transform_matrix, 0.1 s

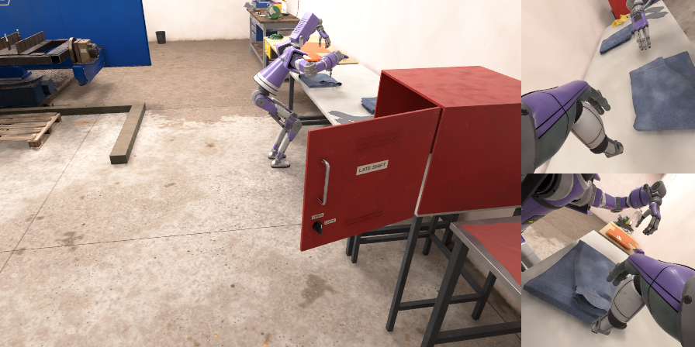R 361 -228 936, 0 24 -97, 2 97 24, 75, tips 15 2 125, 21 92 125, 4 92 125, -13 93 122. L 429 211 1064, 1 1 -100, -50 86 0, 62, tips 15 -8 125, 21 -85 125, 4 -86 125, -12 -86 122. Base. Camera -648 -3227 1742, 12 86 -50, 99 -14 0
right matrix: -1.000 0.019 0.004 0.361 0.020 0.970 0.242 -0.228 0.001 0.242 -0.970 0.936; gripper: 0.075; thumb: 0.015 0.002 0.125; index: 0.021 0.092 0.125; middle: 0.004 0.092 0.125; ring: -0.013 0.093 0.122
left matrix: -0.865 -0.502 0.005 0.429 -0.502 0.865 0.007 0.211 -0.008 0.003 -1.000 1.064; gripper: 0.062; thumb: 0.015 -0.008 0.125; index: 0.021 -0.085 0.125; middle: 0.004 -0.086 0.125; ring: -0.012 -0.086 0.122
base: 0.000 0.000 0.000

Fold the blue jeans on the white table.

right matrix: -1.000 0.017 0.004 0.352 0.017 0.969 0.247 -0.190 0.001 0.247 -0.969 0.907; gripper: 0.076; thumb: 0.015 0.001 0.125; ring: -0.013 0.092 0.122
left matrix: -0.865 -0.502 0.006 0.429 -0.502 0.865 0.006 0.211 -0.008 0.003 -1.000 1.064; gripper: 0.063; index: 0.021 -0.086 0.125
